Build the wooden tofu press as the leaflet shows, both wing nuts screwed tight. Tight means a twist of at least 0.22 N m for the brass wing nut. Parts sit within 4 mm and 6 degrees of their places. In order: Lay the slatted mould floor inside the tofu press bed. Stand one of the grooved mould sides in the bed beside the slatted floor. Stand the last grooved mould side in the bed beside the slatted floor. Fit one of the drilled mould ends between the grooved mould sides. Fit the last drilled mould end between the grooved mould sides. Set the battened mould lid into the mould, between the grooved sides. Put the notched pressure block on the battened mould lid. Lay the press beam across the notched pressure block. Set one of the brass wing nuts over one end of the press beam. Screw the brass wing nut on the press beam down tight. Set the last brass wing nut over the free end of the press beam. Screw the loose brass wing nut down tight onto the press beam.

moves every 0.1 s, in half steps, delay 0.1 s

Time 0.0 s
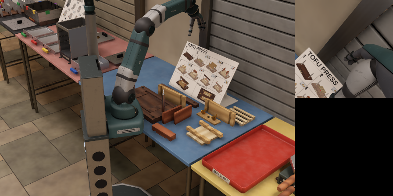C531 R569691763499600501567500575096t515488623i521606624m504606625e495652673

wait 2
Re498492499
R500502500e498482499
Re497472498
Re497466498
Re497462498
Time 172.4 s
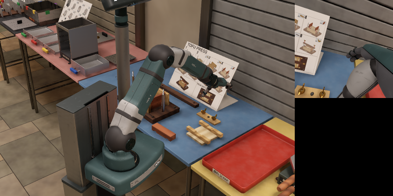C531 R584735657493592539592491537096t515478618i521616618m504616620e512644567

R464582451479482492500
R463584448478480493500
R462584450479480495500
R463580453481482496500
R470568460484484495500
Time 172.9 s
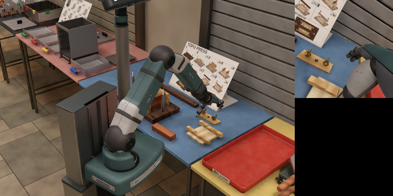C531 R575756643494598521584494554096t515478618i521616618m504616620e513645568

R476552468488486496500
R486530482492492497500
R495510494
hold
hold
hold
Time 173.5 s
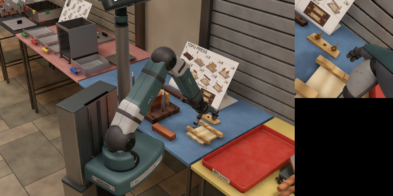C531 R571766638495599513579496561096t515478618i521616618m504616620e514647570

R503526500500502500500
R506552499
R506562499499502502500
R502552501
R498538499
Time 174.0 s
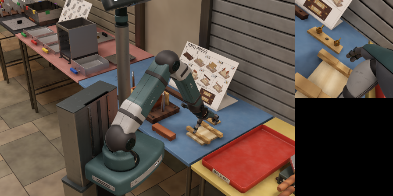C531 R572775638494599513580497560096t515478618i521616618m504616620e518652573

R498526499
R500514500
R500506500
hold
Rt500505503i500496503m500495503
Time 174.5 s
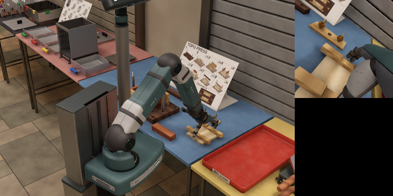C531 R572780638494599513580497560096t515478618i521616618m504616620e520656575

hold
Ri500495503m500495503
Rt500506503i500494503m500495503
Rt500505503i500494503m500495503
Rt500505502m500495502
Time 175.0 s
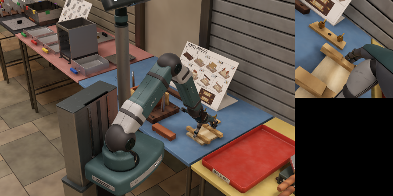C531 R572780638494599513580497560096t515484621i521609622m504610624e520656575

Rt500501500i500496502m500494501
Rt500503501i501500500m500499500
Rt500509503i500497501m500498500
Rt500515505i500494502m500497501
Rt500516504i499491502m500495501
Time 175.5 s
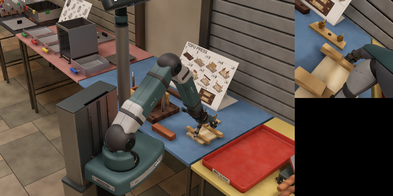C531 R571780638494599513580497560096t515487623i521608623m504607625e520656575

Rm500494501
Rm500493501
Ri500491503
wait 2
R495500496498494496500
R489500495493486492500
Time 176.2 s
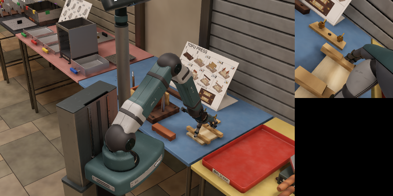C531 R572780638494599513580497560096t515488623i521607623m504607625e520656575

R483500493487478491500
R479498492484472488500
R477500491483470485500
R475500490485470484500
R475500490487470483500
